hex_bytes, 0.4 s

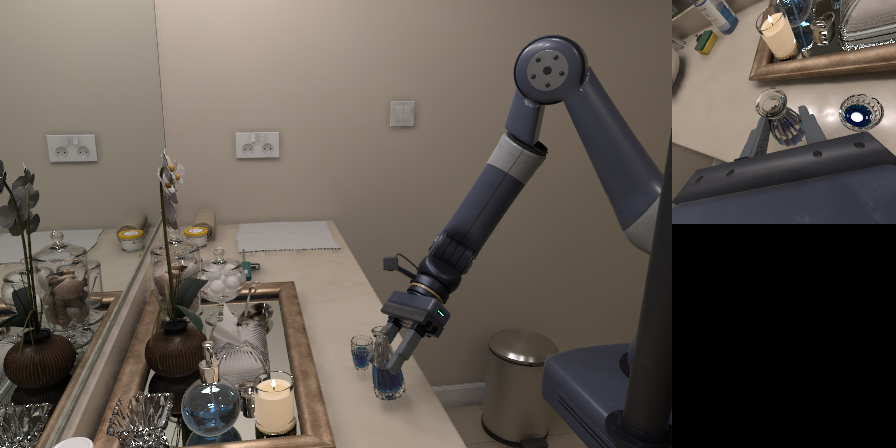R 82 466 811, -55 65 -52, -52 21 83, 43. Camera 1363, 0 28 96, 100 -1 0

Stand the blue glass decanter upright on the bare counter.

7CB7E48B26EC896602B26
